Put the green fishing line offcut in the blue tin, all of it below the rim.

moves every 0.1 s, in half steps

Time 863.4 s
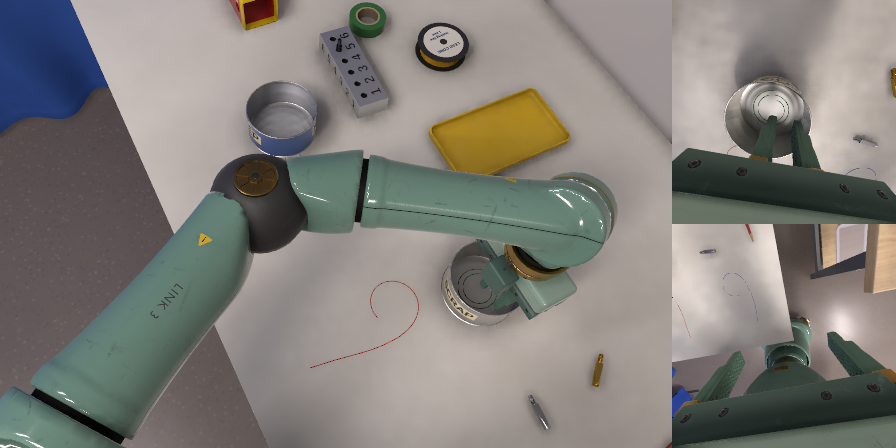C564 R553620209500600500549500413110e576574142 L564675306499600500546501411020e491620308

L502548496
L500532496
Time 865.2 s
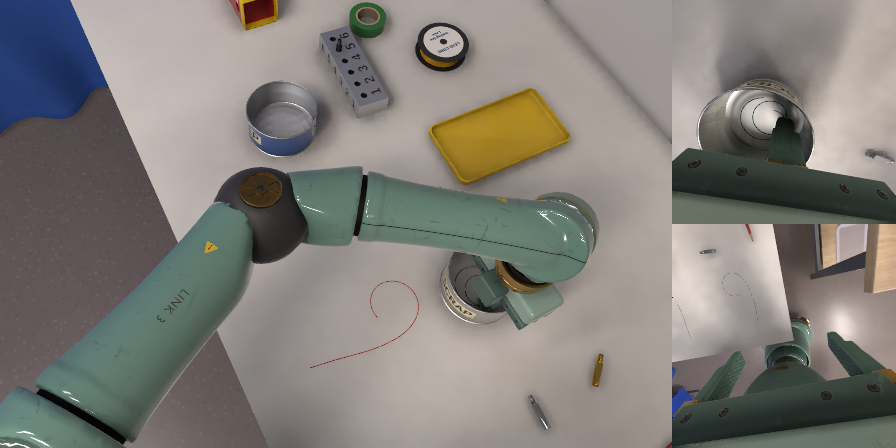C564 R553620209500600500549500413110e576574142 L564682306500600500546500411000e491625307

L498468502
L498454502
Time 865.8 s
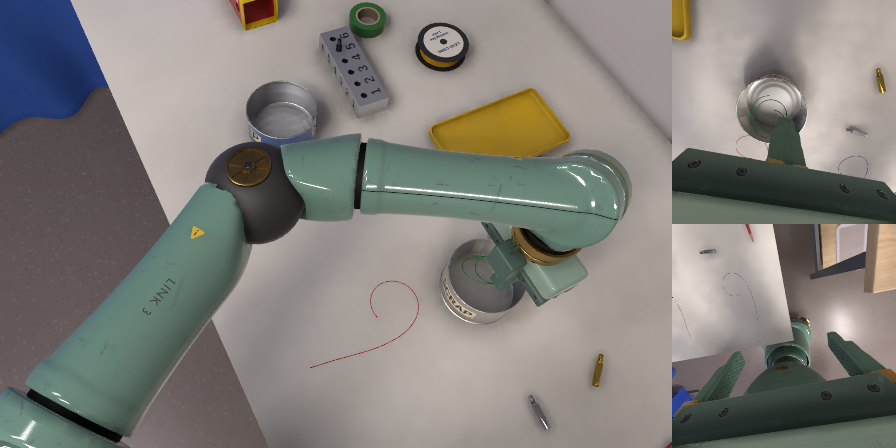C564 R553620209500600500549500413110e576574142 L563663307500600500546500411000e490616308

L496428506
L496444504
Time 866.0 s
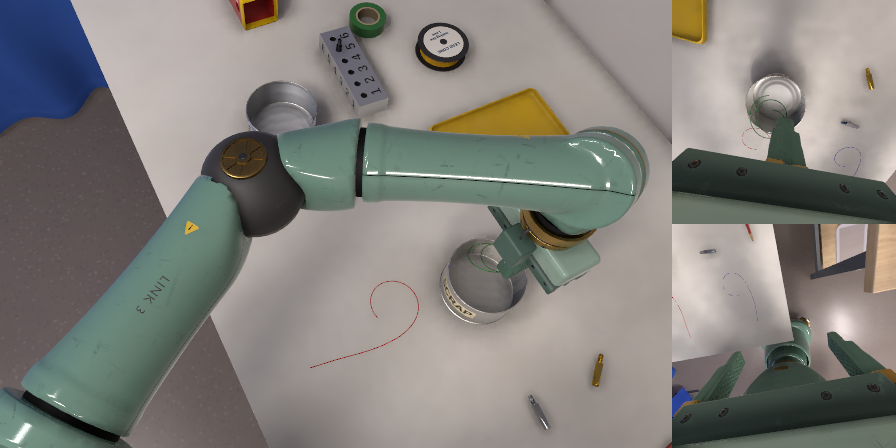C564 R553619209500600500549500413110e576574142 L563656308500600500546500411000e490612308

L498462502
L498478502
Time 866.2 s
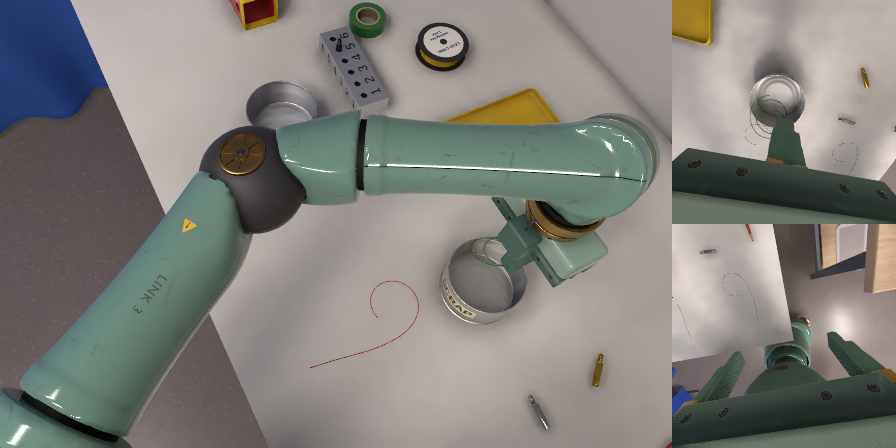C564 R553620209500600500549500413110e576574142 L563653308500600500546500411000e490609308

L498488500
hold
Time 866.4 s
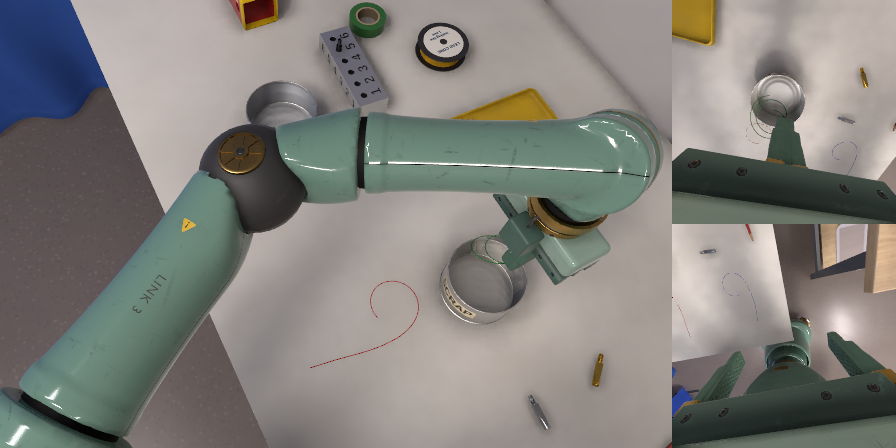C564 R553620209500600500549500413110e576574142 L562652308500600500546500411000e491608308

hold
L500500500
hold
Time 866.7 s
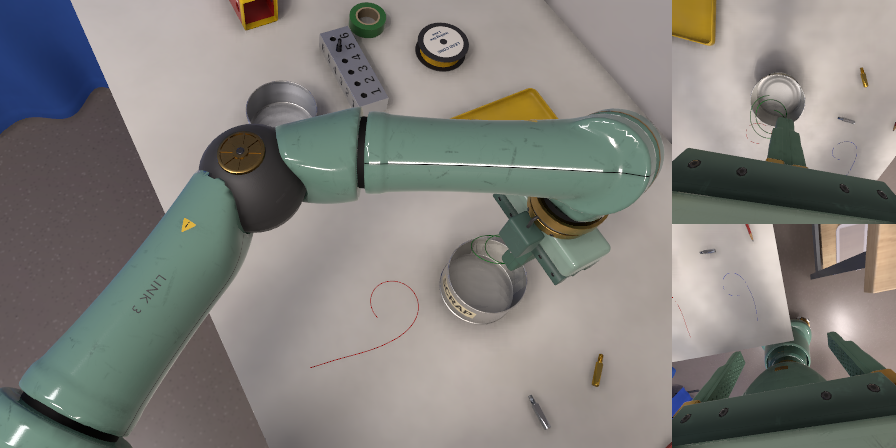C564 R553620209500600500549500413110e576574142 L562652308500600500546500411000e491608308

hold
L492498504
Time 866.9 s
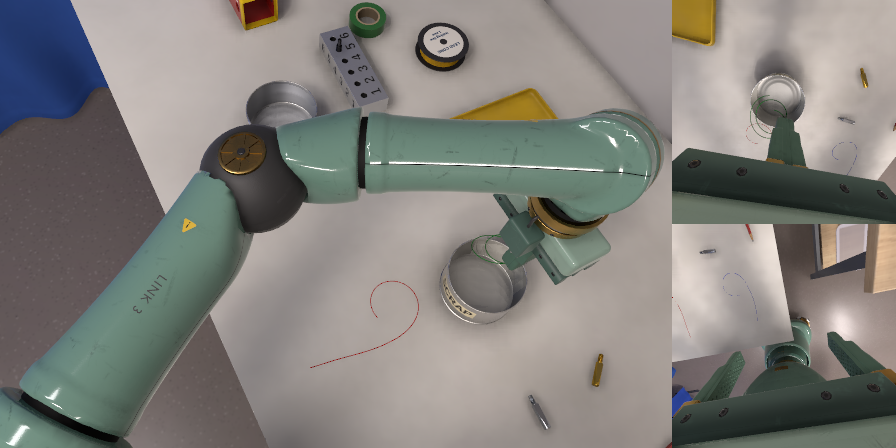C564 R553620209500600500549500413110e576574142 L563652308500600500546500411000e491608308

L483496513
L465492528
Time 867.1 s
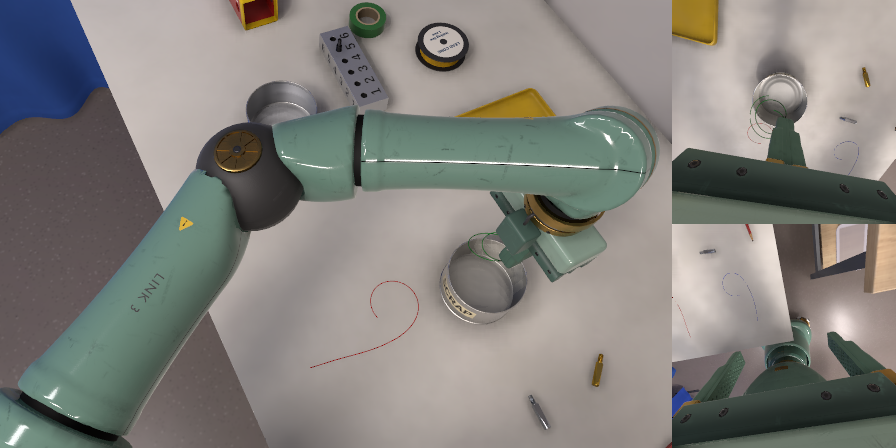C564 R553620209500600500549500413110e576574141 L561652310500600500546500411000e489608308

L452490540
L435488555
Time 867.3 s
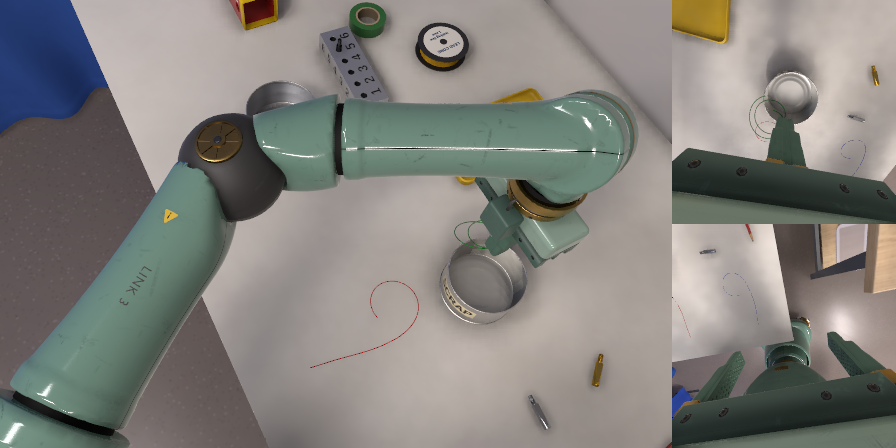C564 R553620209500600500549500413110e576574141 L556651314500600500546500411000e485608311

L423488566
L418488572
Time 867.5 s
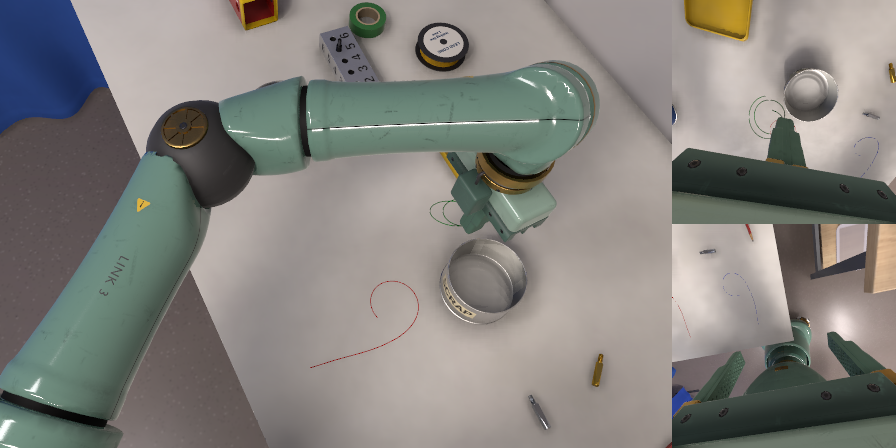C564 R553620209500600500549500413110e576574141 L549650321500600500546500411000e477608314

L416490572
L416492572
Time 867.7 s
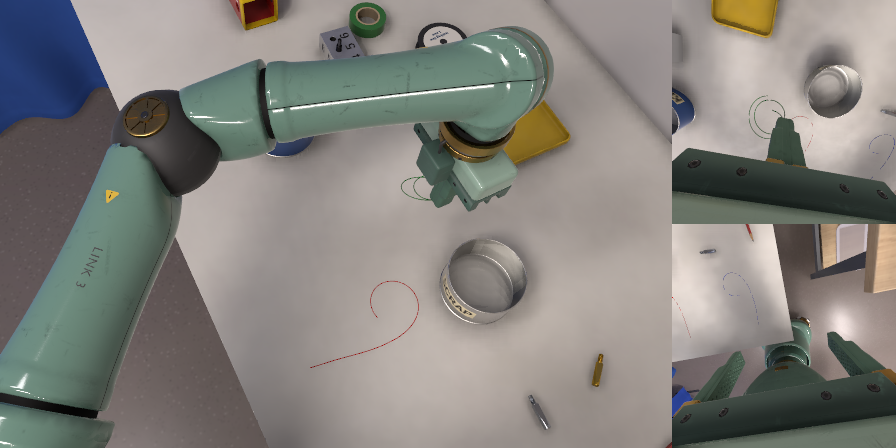C564 R553620209500600500549500413110e576574141 L540649328501600500546500411000e469609316

L414496574
L414498574
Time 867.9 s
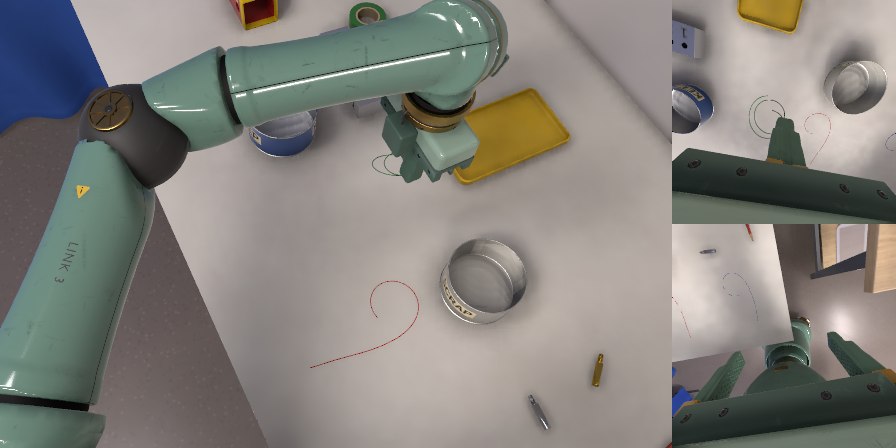C564 R553620209500600500549500413110e576574141 L531648336501600500546500411000e462609318

L416502574
L416502574
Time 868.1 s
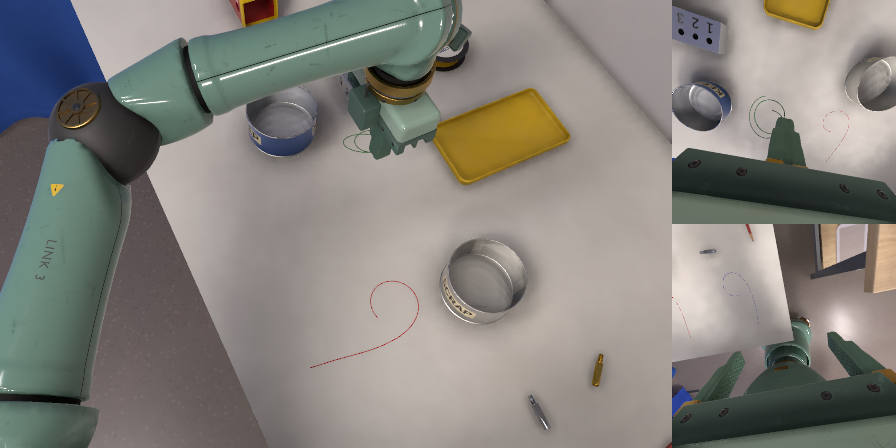C564 R553619209500600500549500413110e576574141 L522648344500600500546500411000e456610319

L416504574
L418506572
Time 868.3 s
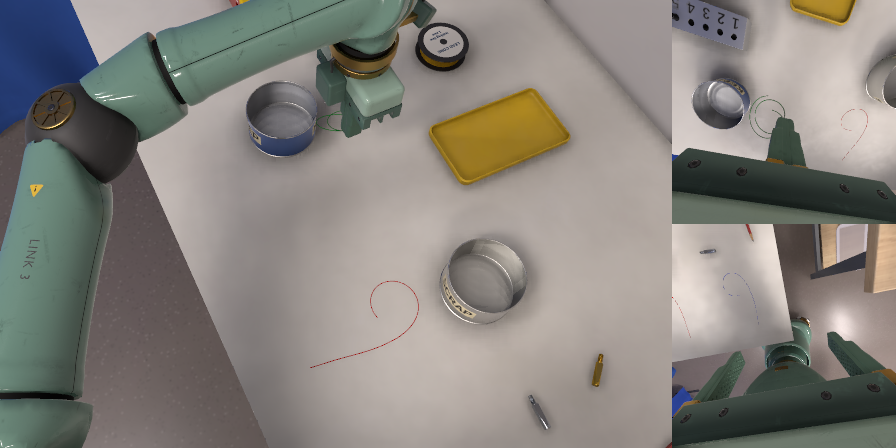C564 R553619209500600500549500413110e576574141 L513649352500600500546500411000e451611319

L420510572
L431510562
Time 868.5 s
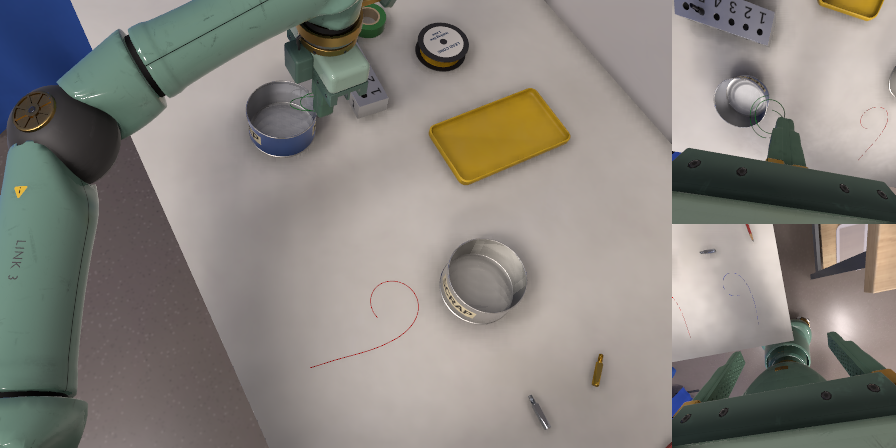C564 R553619209500600500549500413110e576574141 L505650360500600500546500411000e447612319

L442508549500498500500
L462504532
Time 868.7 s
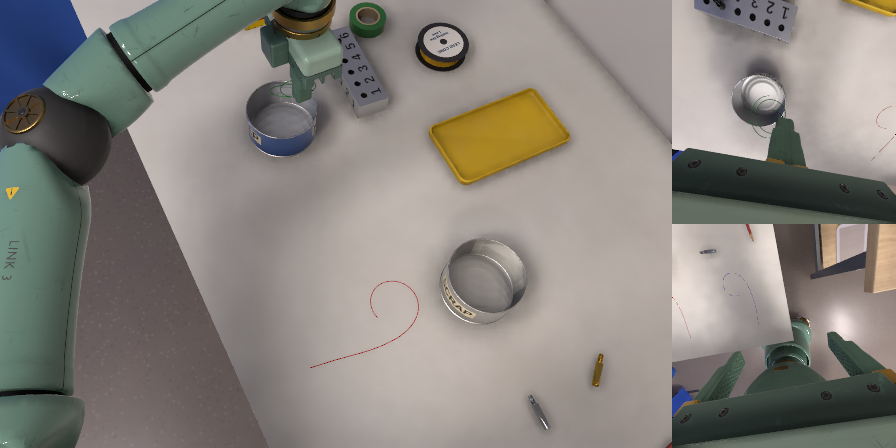C564 R553619209500600500549500413110e576574141 L498651365500600500547500412000e445613319

L477502519
L488500509
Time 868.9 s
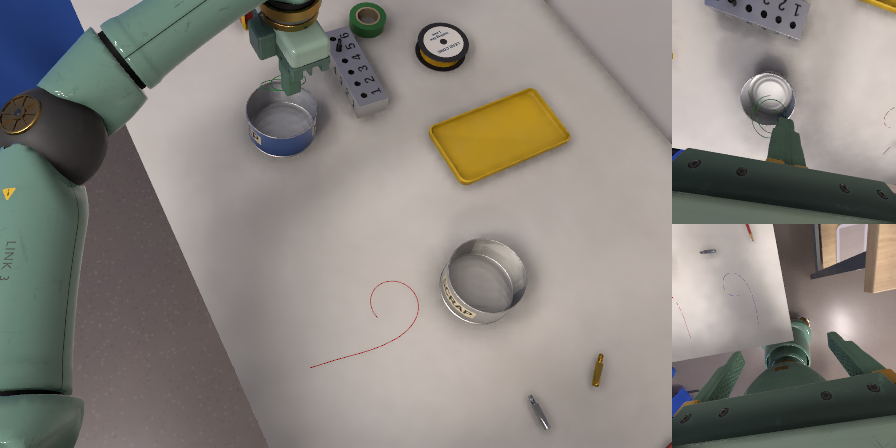C564 R553619209500600500549500413110e576574141 L496652367500600500547499412000e444613319

L496500502
hold
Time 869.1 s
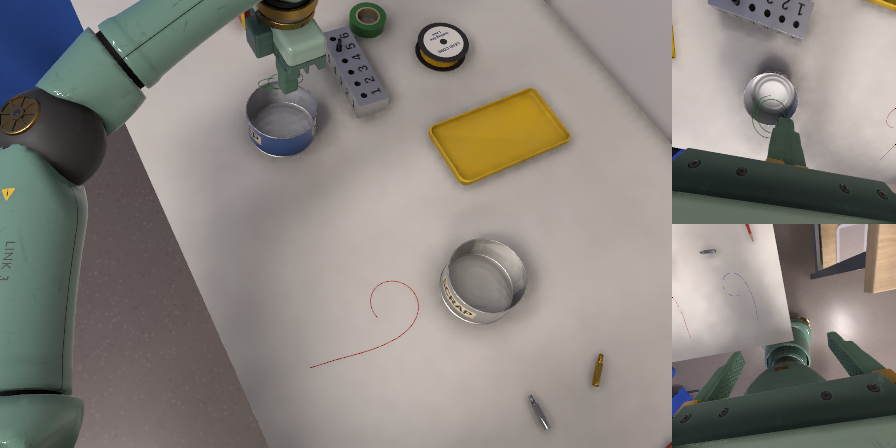C564 R553619209500600500549500413110e576574141 L495652368500600500547500412000e444613319

hold
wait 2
L496508500
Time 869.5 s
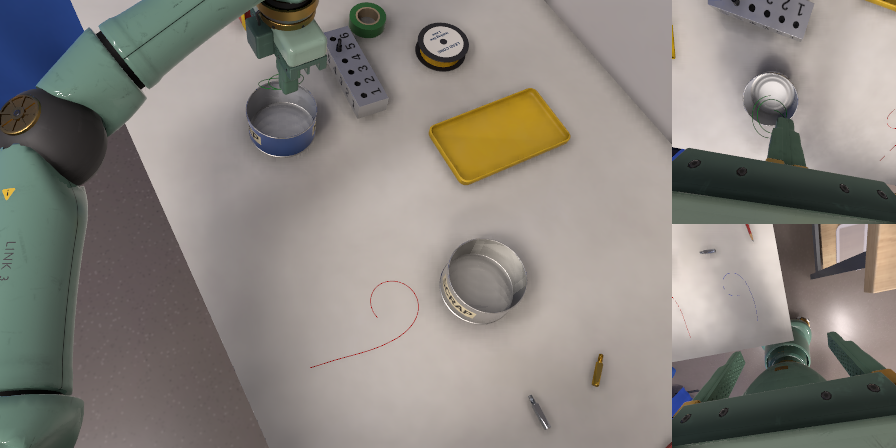C564 R553619209500600500549500413110e576574142 L495652368500600500547500412000e444613319

L494520500
L494540500
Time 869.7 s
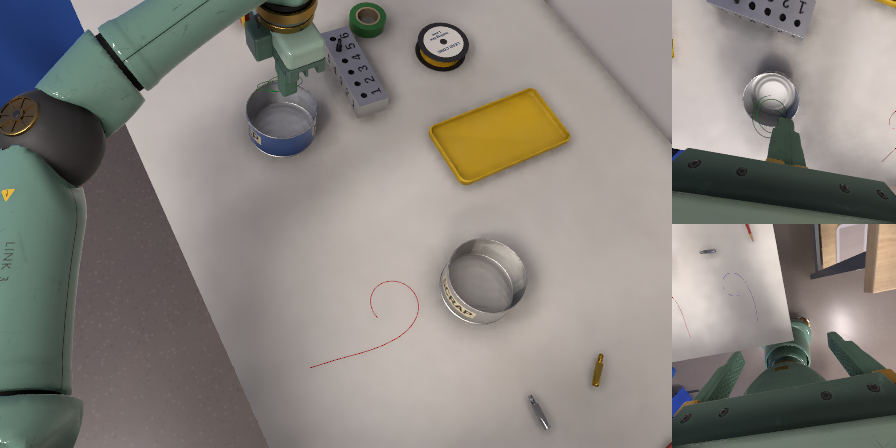C564 R553619209500600500549500413110e576574142 L495654368500600500547500412000e444614319

L496560500
L498574500
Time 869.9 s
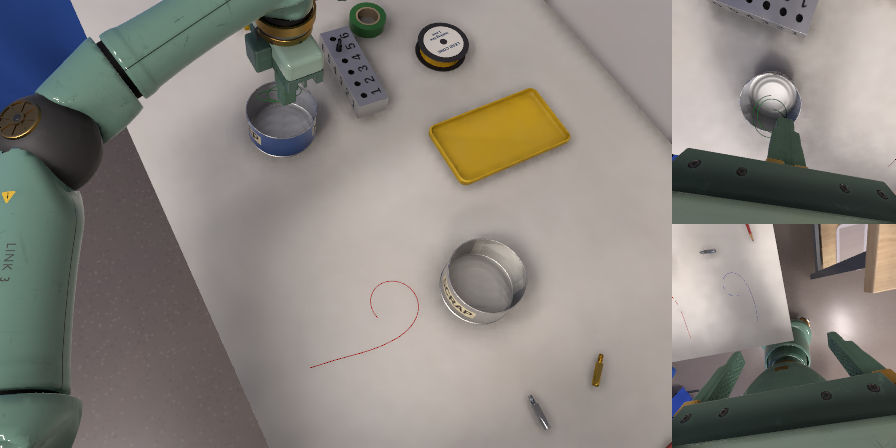C564 R553619209500600500549500413110e576574142 L495660368500600500547500412000e442616319

L498578500
L498568500
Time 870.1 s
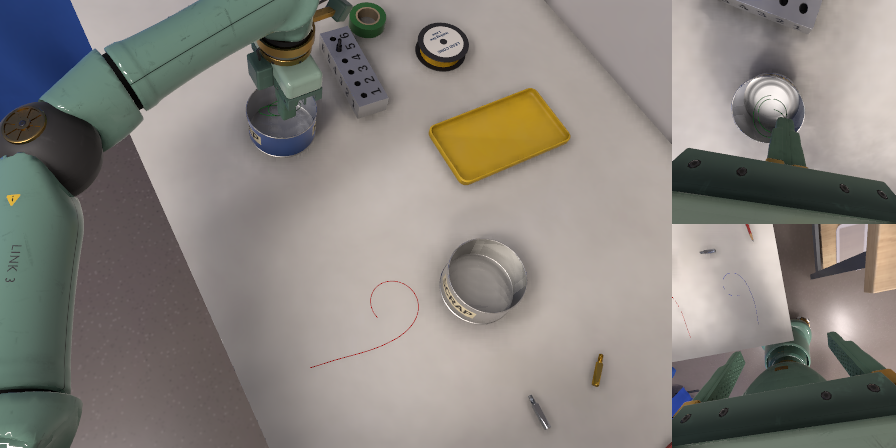C564 R553620209500600500549500413110e576574141 L495668368500600500547500412000e442619319

L498558500
L500546502
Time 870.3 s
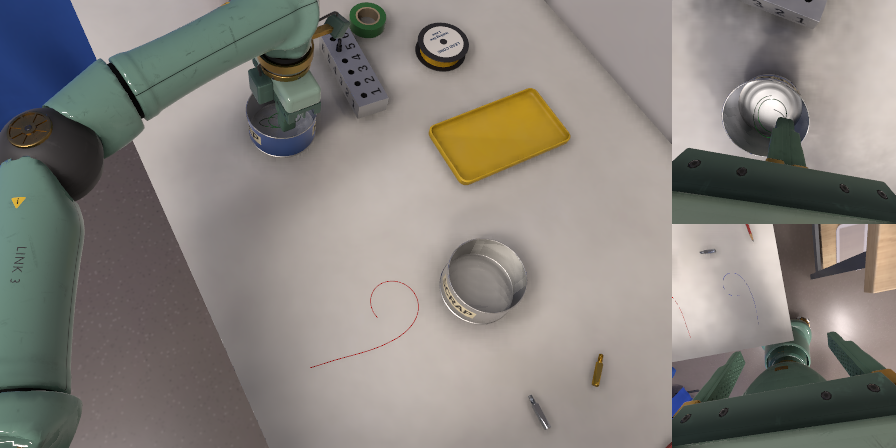C564 R553619209500600500549500413110e576574141 L494675368500600500547500412000e442621318

L500538502
L500528502
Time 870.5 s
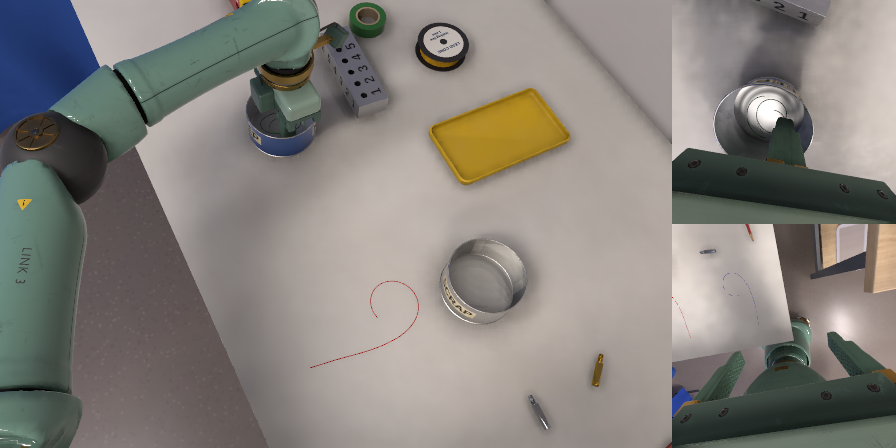C564 R553619209500600500549500413110e576574141 L494679369500600500547500412000e442622318

L498520500
L498508500
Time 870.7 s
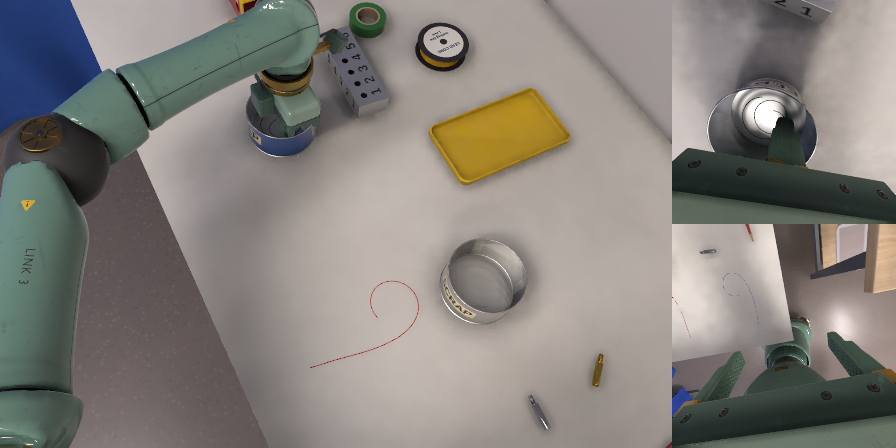C564 R553619209500600500549500413110e576574141 L494681369500600500547500412000e442623318

L498502500
hold
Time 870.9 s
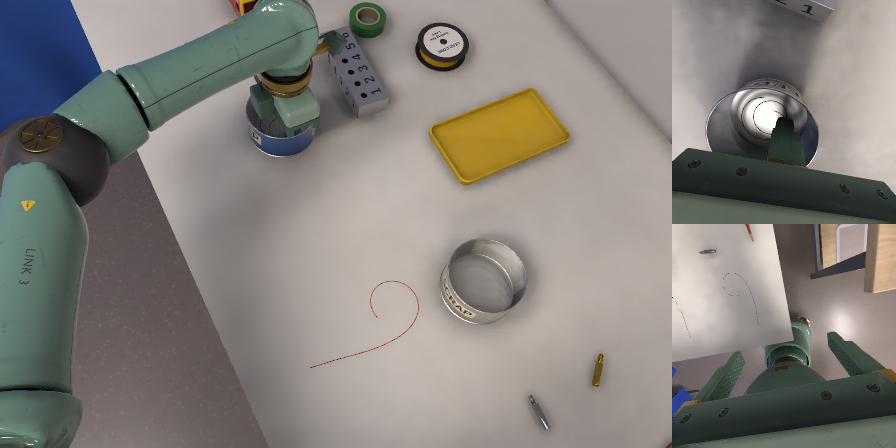C564 R553619209500600500549500413110e576574141 L494682369500600500547500412000e442623318

hold
L500498500500500500514
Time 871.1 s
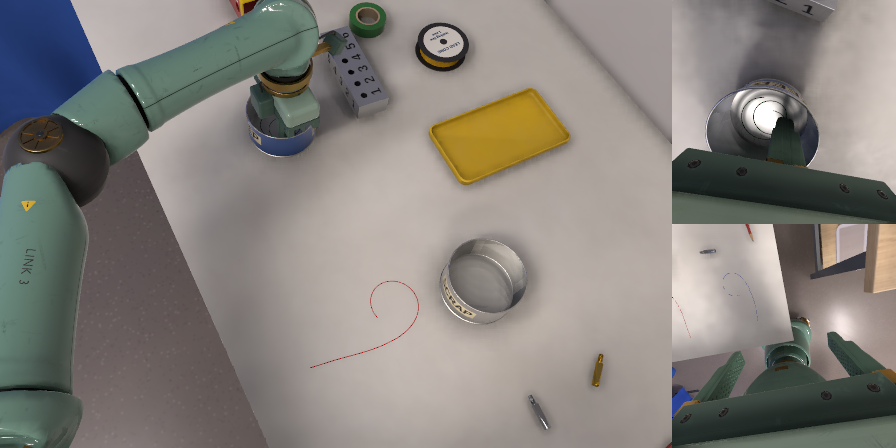C564 R553619209500600500549500413110e576574141 L494682369500600500547500412000e442623318

hold
hold
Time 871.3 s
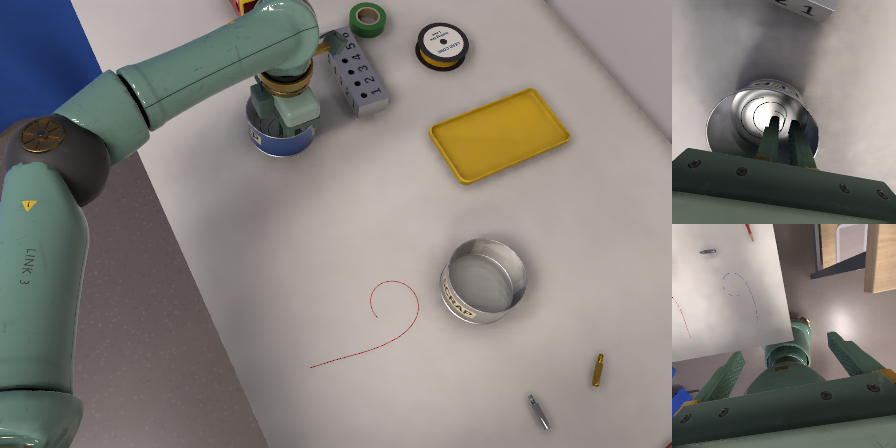C564 R553620209500600500549500413110e576574142 L494682369500600500547500412014e442623318

hold
L498494498
L498486498
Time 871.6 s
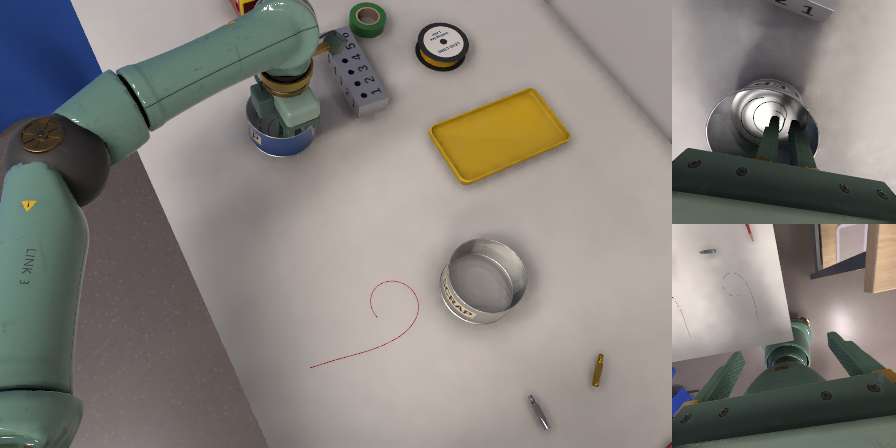C564 R553620209500600500549500413110e576574142 L494682369500600500547500412014e442623318

L500470500
L500452500
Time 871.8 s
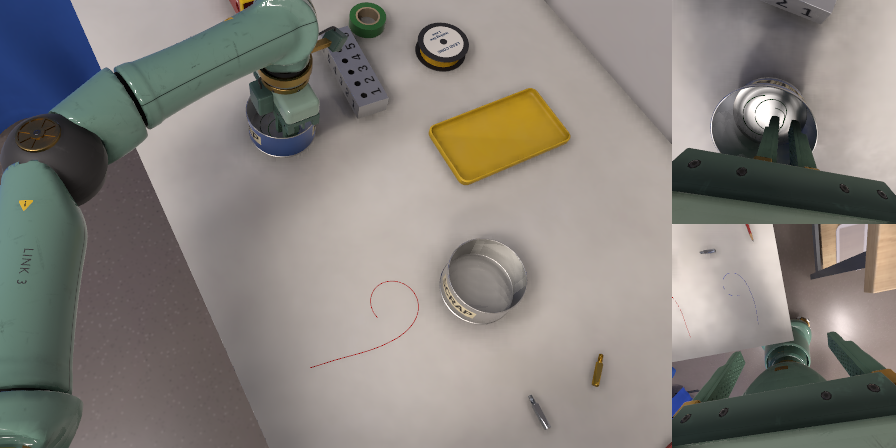C564 R553619209500600500549500413110e576574142 L494679369500600500547500412014e442622318

L500432498
L500416498
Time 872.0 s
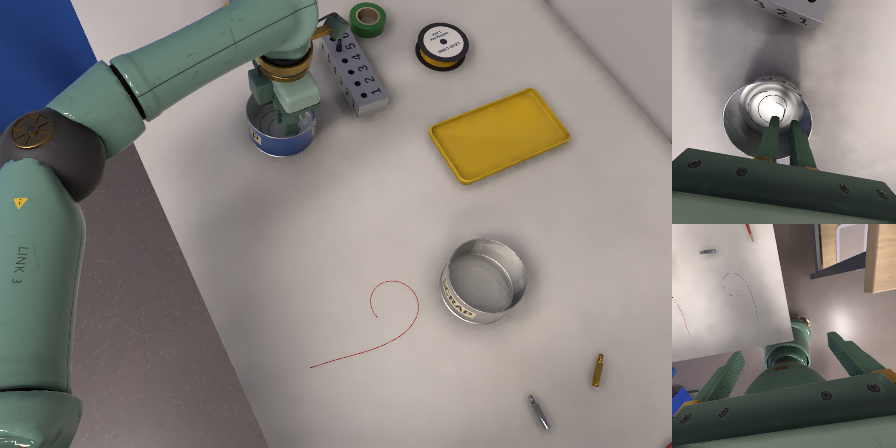C564 R553620209500600500549500413110e576574142 L494672369500600500547500412014e442620318

L498404494
L495402488
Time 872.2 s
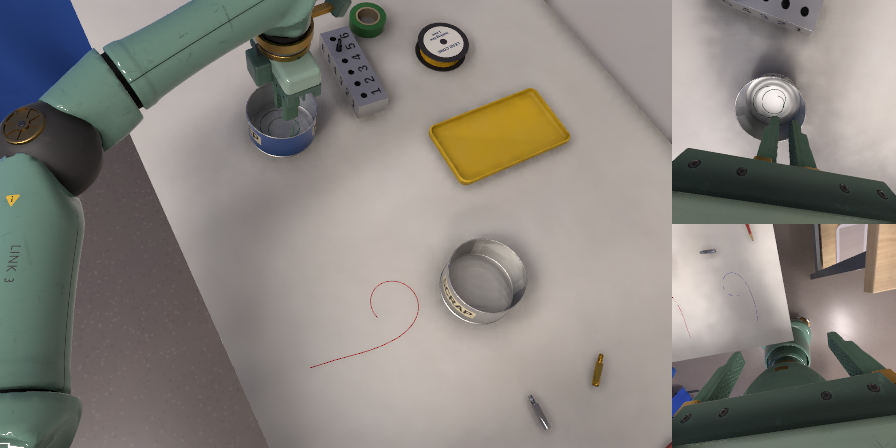C564 R553619209500600500549500413110e576574142 L494662369500600500547500412014e442618319

L493410484
L493426480
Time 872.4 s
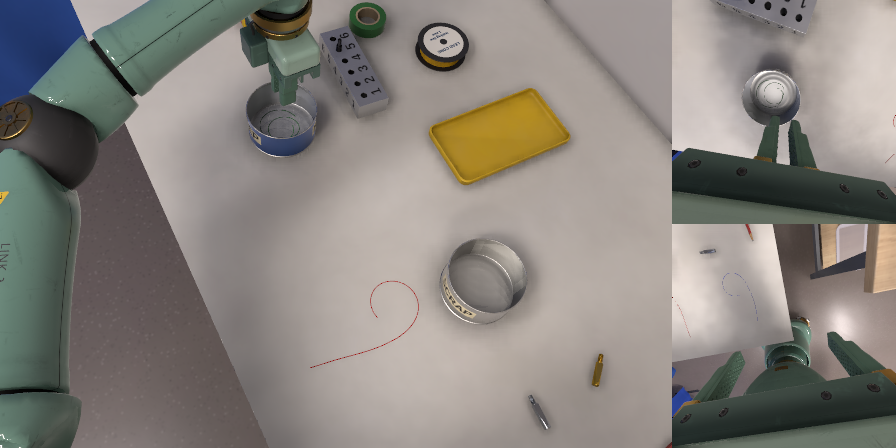C564 R553619209500600500549500413110e576574142 L494653367501600500547500412014e442615319

L495446482
L495466486
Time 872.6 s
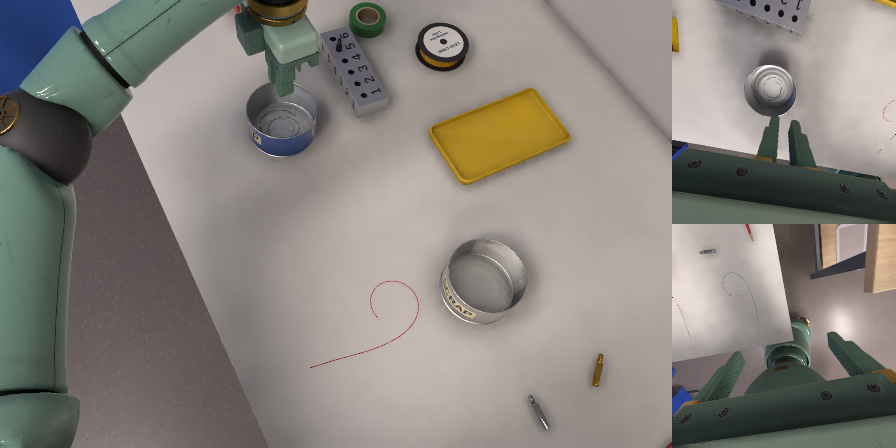C564 R553619209500600500549500413110e576574142 L493647365500600500547500412014e441613318

L498480492
hold
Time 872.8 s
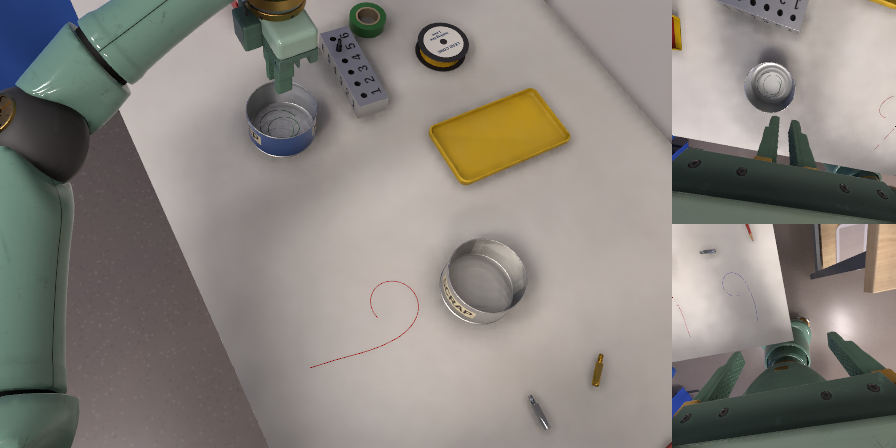C564 R553620209500600500549500413110e576574142 L493645364500600500547500412014e441612318

hold
hold
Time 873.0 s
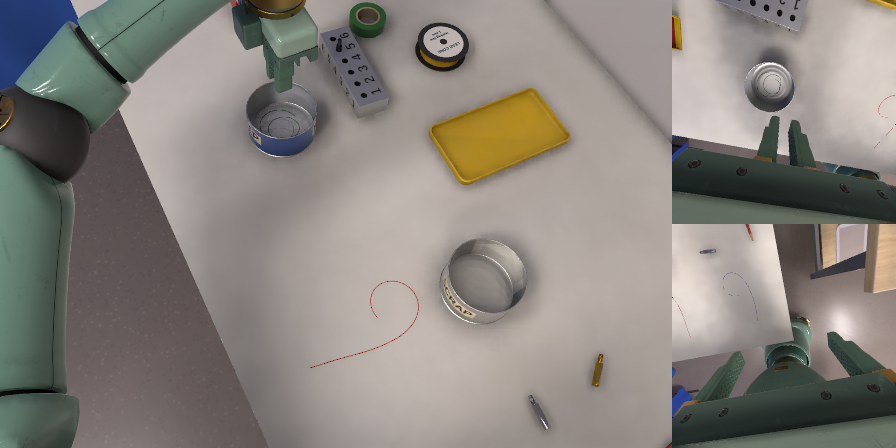C564 R553620209500600500549500413110e576574142 L493644364500600500547500412014e441612318

hold
hold
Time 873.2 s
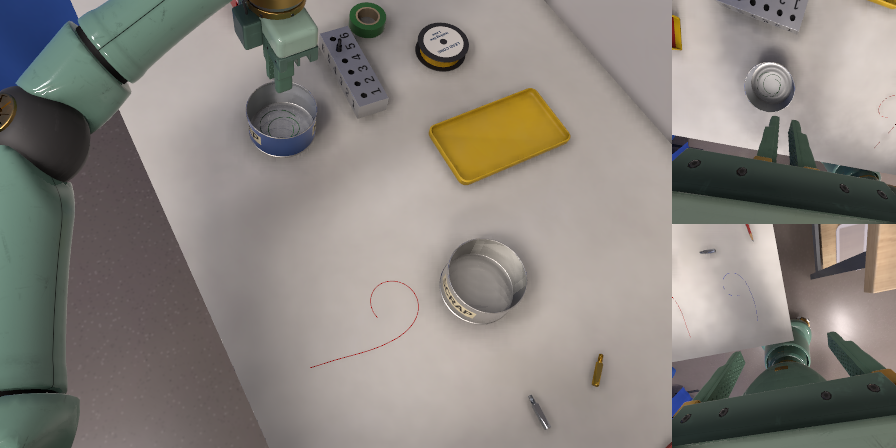C564 R553619209500600500549500413110e576574142 L493644364500600500547500412014e441612318

hold
hold
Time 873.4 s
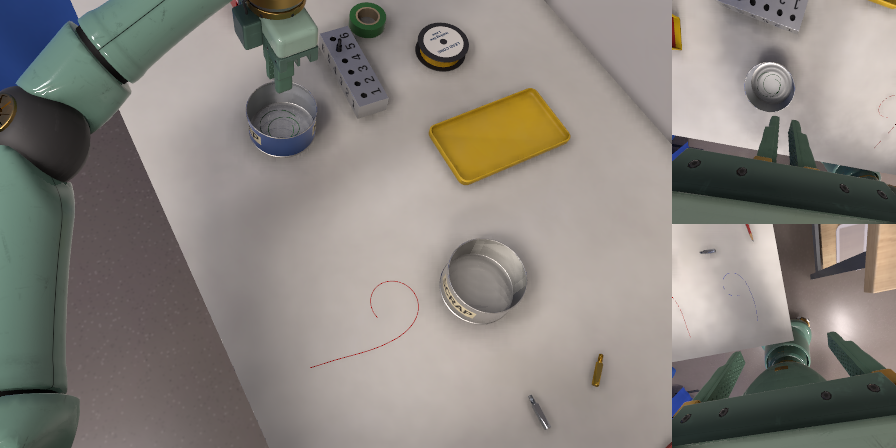C564 R553619209500600500549500413110e576574142 L493644364500600500547500412014e441612318

hold
hold
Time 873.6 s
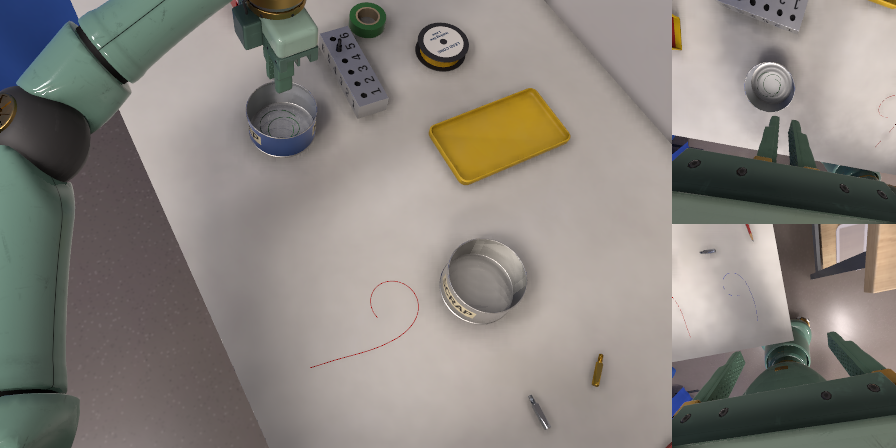C564 R553619209500600500549500413110e576574142 L493644364500600500547500412014e441612318

done
